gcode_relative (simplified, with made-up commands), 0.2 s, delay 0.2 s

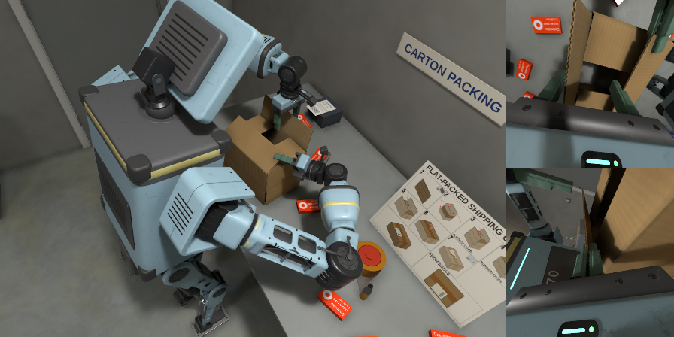R 361 -91 223, -34 93 -15, 46 2 -89, 3. L 461 -9 273, 0 0 -100, -100 -4 0, 76. Base. Camera -187 -649 1066, 40 51 -76, 80 -60 2

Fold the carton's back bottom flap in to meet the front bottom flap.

T1 G91 G1 X0.0 Y0.0 Z0.0 A0.0 B0.0 C0.0 S0.8
T2 G91 G1 X-22.5 Y-0.8 Z-11.6 A0.0 B0.0 C0.0 S75.8
